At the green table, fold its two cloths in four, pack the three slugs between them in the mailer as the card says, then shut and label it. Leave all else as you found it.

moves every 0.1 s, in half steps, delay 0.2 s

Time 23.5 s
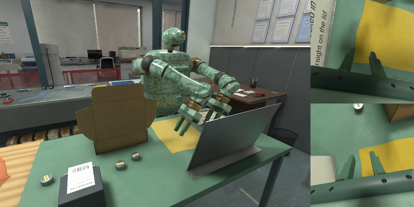C520 R522596409451585480463501593037e491523452 L566597427457589483463500593036e606551506

R505564492 L503568488
R502550498 L502552496
R500542500 L500542500
R500538500 L500538500
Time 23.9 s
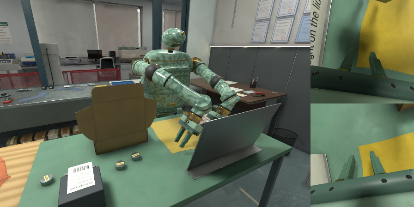C520 R523610407450585480463500593037e495533453 L566612424456588483463499593036e599556505

R500534502 L500534500
R500520502 L500520500
hold
hold
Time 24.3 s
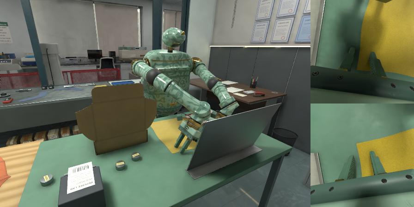C520 R523616407450585480463500593036e496538453 L566618424456588483463500593036e595558505

hold
R500506502
R500502502500500500491 L500502500500500498491
R498502506 L500502504
R495502508500500498491 L497502508500500500491
